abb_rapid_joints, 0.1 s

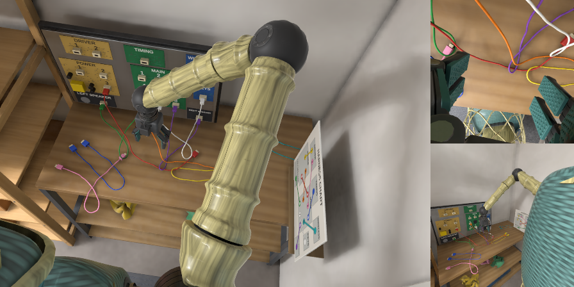R joints 120 31 31 112 -77 -43 90, 677 -195 938, 1 0 -100, -47 -89 -1, 88. Torso joints 761. Camera 33 -214 1954, 49 -17 -85, -21 -98 8
MoveAbsJ [119.7,31.1,31.2,111.9,-76.8,-43.1,89.5], vmax, fine, tool0;
g_MoveTo 88.4;
Set_torso [761.1];

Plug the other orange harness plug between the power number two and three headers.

MoveAbsJ [121.4,36.0,27.5,115.6,-79.5,-42.6,90.2], vmax, fine, tool0;
g_MoveTo 98.3;
